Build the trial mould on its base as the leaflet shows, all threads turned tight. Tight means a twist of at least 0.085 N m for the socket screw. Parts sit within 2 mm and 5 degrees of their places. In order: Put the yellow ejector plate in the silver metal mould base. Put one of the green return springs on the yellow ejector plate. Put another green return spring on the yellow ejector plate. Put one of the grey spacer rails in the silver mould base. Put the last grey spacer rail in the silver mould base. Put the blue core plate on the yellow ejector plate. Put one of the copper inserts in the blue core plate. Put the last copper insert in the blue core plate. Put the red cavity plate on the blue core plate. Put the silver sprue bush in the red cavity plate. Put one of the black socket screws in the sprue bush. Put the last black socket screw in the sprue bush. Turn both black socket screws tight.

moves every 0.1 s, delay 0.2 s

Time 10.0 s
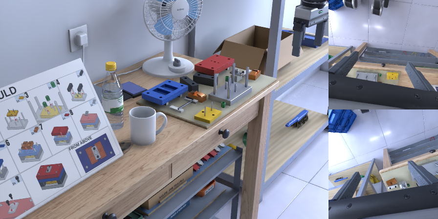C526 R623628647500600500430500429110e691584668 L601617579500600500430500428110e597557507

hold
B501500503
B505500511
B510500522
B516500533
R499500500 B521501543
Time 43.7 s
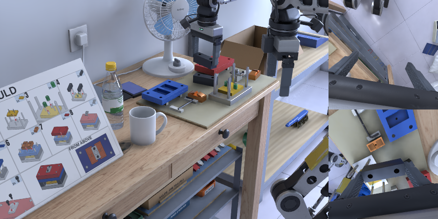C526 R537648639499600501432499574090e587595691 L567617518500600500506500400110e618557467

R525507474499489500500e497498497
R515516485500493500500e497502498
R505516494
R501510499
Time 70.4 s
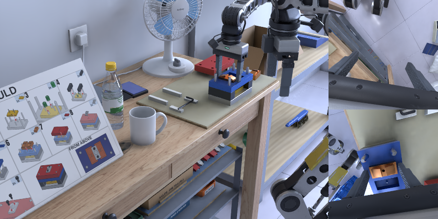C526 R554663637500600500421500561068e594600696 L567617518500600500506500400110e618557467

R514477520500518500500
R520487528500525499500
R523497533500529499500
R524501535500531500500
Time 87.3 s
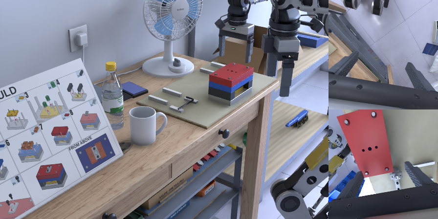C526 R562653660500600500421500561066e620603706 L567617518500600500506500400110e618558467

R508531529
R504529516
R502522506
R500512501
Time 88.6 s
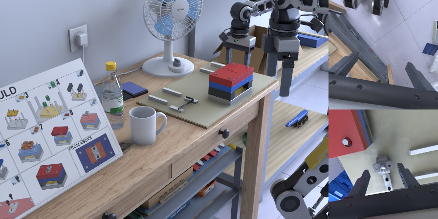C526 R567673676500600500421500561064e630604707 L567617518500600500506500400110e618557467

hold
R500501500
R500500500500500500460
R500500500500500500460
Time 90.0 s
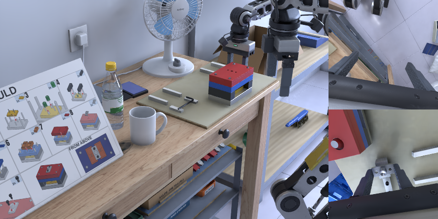C526 R567676676500600500421500561048e630604707 L567617518500600500506500400110e618557467

R500465499
R498456496
R496455487
R493459476
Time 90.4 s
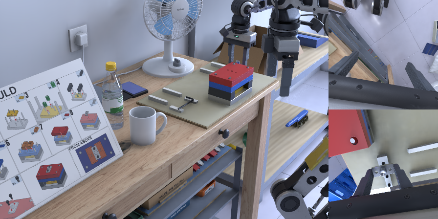C526 R567662675500600500421500561048e631604707 L567617518500600500506500400110e618557467

R489469465
R487479457
R486485453e455490491 Le500500500
R486488453
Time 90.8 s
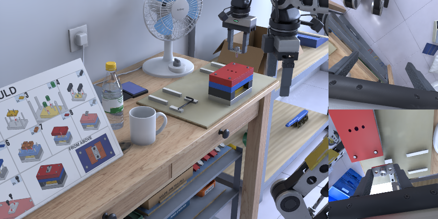C526 R563648661500600500421500561048e618602706 L567617518500600500506500400110e618557467

R487496458
R490508465
R494515479
R497516492
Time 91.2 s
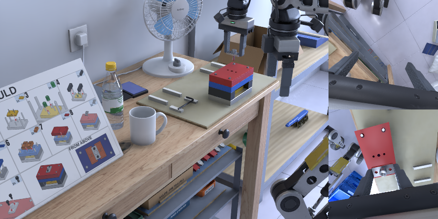C526 R558646643500600501421500561048e601599700 L567617518500600500506500400110e618557467

R500511499
hold
hold
hold
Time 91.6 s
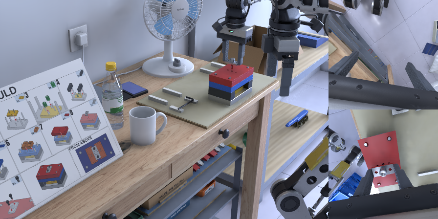C526 R557651641500600500421500561048e599600699 L567617518500600500506500400110e618557467

R500502501
R500506501
R500509501
R500509500
R500510500
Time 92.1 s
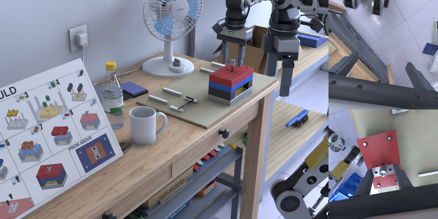C526 R557653641500600500421500561048e599601699 L567617518500600500506500400110e618557467

R500511500
R500509500
R500505500
R500502500
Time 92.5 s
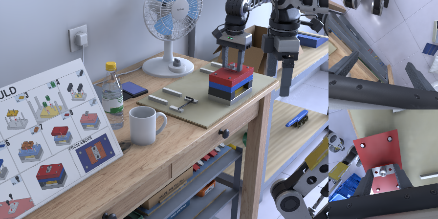C526 R557658641500600500421500561048e599602699 L567617518500600500506500400110e618557467

hold
hold
R500500500500500500510
R500500500500500500508
hold
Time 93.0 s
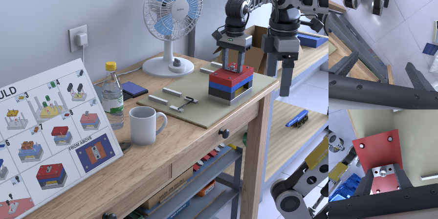C526 R557658641500600500421500561052e599602699 L567617518500600500506500400110e618557467

hold
hold
hold
R500491501
R502482504500498500500
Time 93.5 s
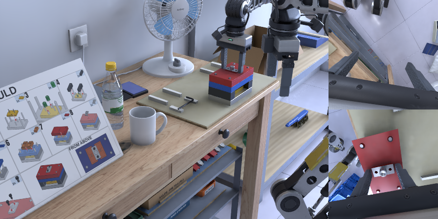C526 R557658641500600500421500561056e599602699 L567617518500600500506500400110e618557467

R507482516500493500500
R513489530500487500470
R518499540500483500500
R520507544500481500500
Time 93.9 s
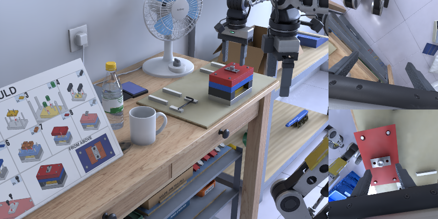C526 R560652648500600500415500552048e607601703 L567617518500600500506500400110e618557467

R520511546500481500500
R520511546501481500500
R520511546501480499500
R520511545500480499500e543507499 Le500500500
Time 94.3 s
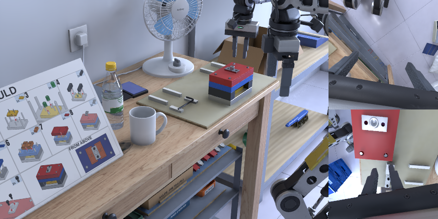C526 R568655668499600500404499527026e629603707 L567617518500600500506500400110e618558467

R520511546500480500500
R519512544500481500500
R516520536501484500500
R511527525501489500500
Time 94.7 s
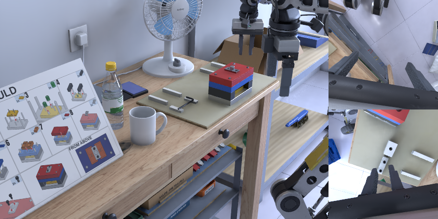C526 R577660688500600499400500498026e646605706 L567617518500600500506500400110e618558467

R506526514500494500500
R502520504
R500511500
hold
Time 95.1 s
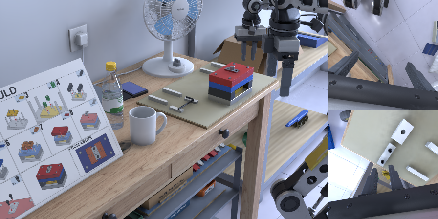C526 R580671695500600499401500487026e650605705 L567617518500600500506500400110e618558467

hold
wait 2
R500507500
R500514499e498503500
R500515499
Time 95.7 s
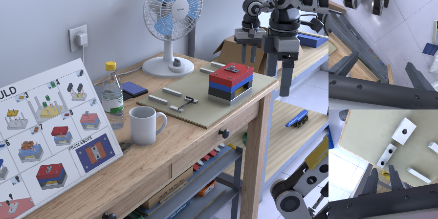C526 R579672695500600500401500487026e650605705 L567617518500600500506500400110e618558467

R500513500
R500508500
R500504500
hold
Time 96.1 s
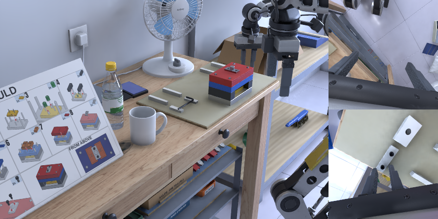C526 R580678694500600500401500487026e649605706 L567617518500600500506500400110e618558467

hold
R500500500501500500474
hold
hold
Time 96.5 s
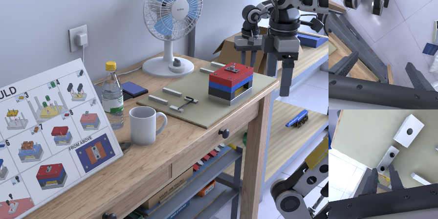C526 R580679694500600500401500487026e648605706 L567617518500600500506500400110e618558467

hold
hold
hold
R500489500
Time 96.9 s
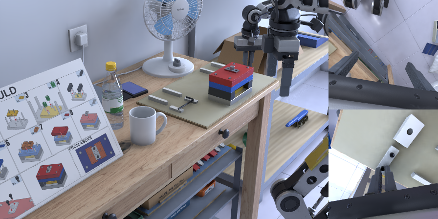C526 R580679694500600500401500487009e648605706 L567617518500600500506500400110e618558467

R499477499500499500500
R496466492500496500500
R491460483499492500500
R484465471500487500500
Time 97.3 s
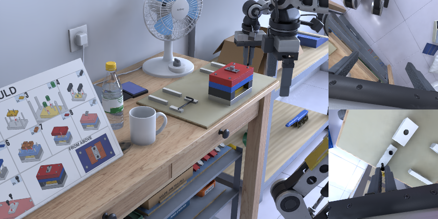C526 R579670693500600500401500485009e649605706 L567617518500600500506500400110e618558467

R478474462500483499500
R476480457500481499500
R475481456500480500500
R476482455499480500500
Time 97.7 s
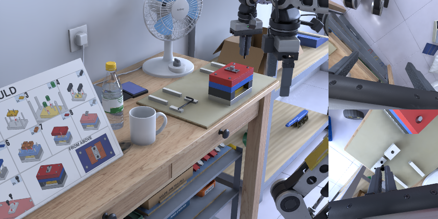C526 R571657678500600500407500462009e636604707 L567617518500600500506500400110e618558467

R475482455499480500500
R475482456500480500500e450491491
R476484457500480500500e450490487
R478493460500482500500e455492485
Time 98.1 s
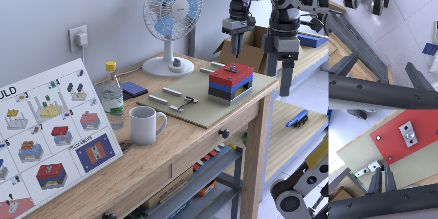C526 R560649658500600500423500436009e614602705 L567617518500600500506500400110e618557467

R482504466499485500500e465496486
R489512480499491501500e482498492
R496516494e495503498
R499511500
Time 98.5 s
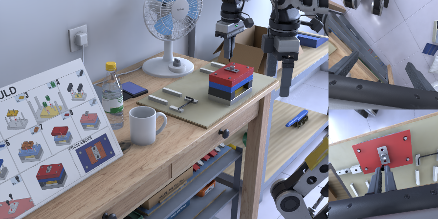C526 R553649644500600500439500421009e599599699 L567617518500600500506500400110e618558467

hold
R501501500
hold
hold
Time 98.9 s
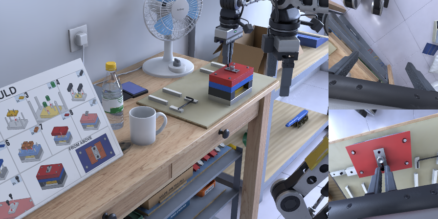C526 R553652644500600500439500421009e599600699 L567617518500600500506500400110e618557467

hold
R500501500
R500503500
R500504500
R500504500
R500504500
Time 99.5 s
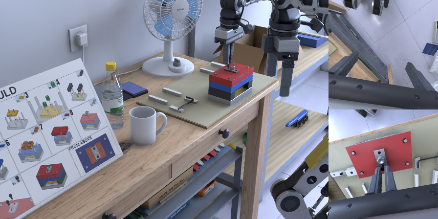C526 R553653644500600500439500421009e599600699 L567617518500600500506500400110e618557467

R500504500
R500504500
R500504500
hold
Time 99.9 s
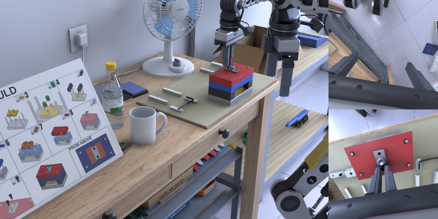C526 R553655644500600500439500421009e599601699 L567617518500600500506500400110e618557467

R500501500
hold
hold
R500501500500500499510
R500501500500500499508
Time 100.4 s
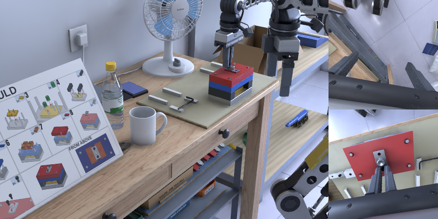C526 R553656644500600500439500421008e599601699 L567617518500600500506500400110e618557467

hold
hold
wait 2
R501490501500500500510
R503482505
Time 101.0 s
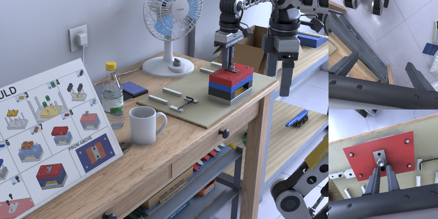C526 R553656644500600500439500421016e599601699 L567617518500600500506500400110e618557467

R510485519
R517494533
R522503541
R523510542
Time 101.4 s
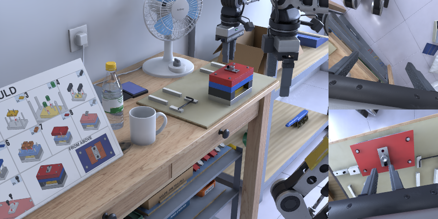C526 R556650650500600500439500421026e608601703 L567617518500600500506500400110e618557467

R524513543
R524513543
R524514543e546506500
R522517541e542506498
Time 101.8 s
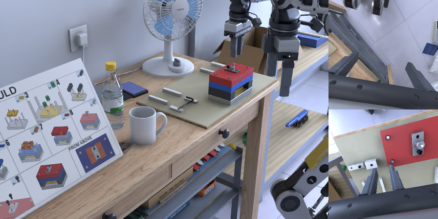C526 R566655668500600500439500421026e629603707 L567617518500600500506500400110e618557467

R517525532e530504497
R511532521e517501497
R505530510e508500499
R502521503
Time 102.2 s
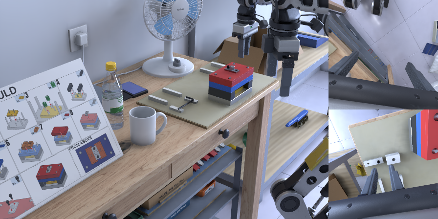C526 R574664684500600499439500421026e643605707 L568617518500600500506500400110e618558467

R500511500
hold
hold
hold
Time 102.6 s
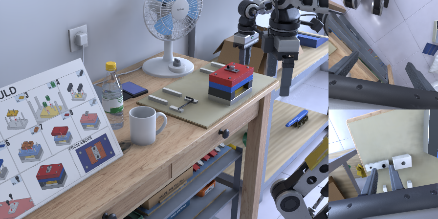C526 R575672686500600500439500421026e642605707 L567617518500600500506500400110e618557467

hold
R500507500
R500514500
R500515500
R501513499
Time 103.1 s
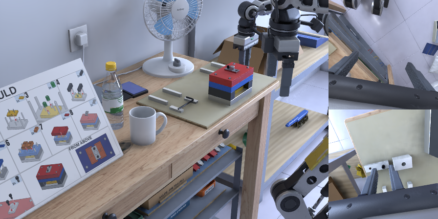C526 R575675686500600500439500421026e642604707 L567617518500600500506500400110e618558467

R500508499
R500504500
hold
hold
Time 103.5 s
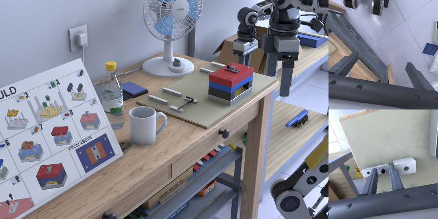C526 R575679685500600500439500421026e641604707 L567617518500600500506500400110e618558467

R500500500500500501474
hold
hold
hold
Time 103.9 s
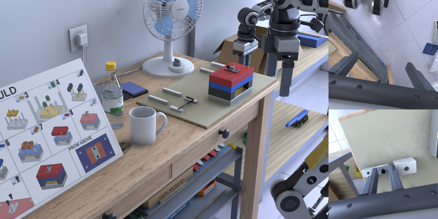C526 R575679685500600500439500421008e641604707 L567617518500600500506500400110e618558467

hold
hold
R500491500
R500480499
